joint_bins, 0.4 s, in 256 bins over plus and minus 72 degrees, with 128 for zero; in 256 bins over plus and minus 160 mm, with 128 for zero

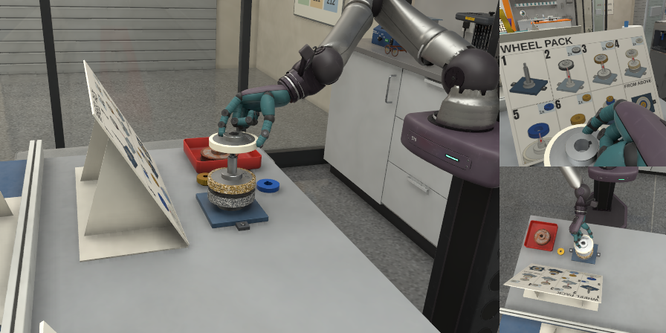R joints 82 68 81 126 37 -40 -44, 558 -84 167, 52 44 -74, 75 -65 13, 45, tips 16 5 125, 14 86 125, 6 45 63, -10 43 56, -22 42 51. Torso joints 718. Base. Camera 935 792 504, -38 -84 -39, -92 40 5

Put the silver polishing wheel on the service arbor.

127 131 126 128 125 127 129 80 128 128 128 128 128 128 128 128 128 128 128 128 128 128 128 128 128 128 128
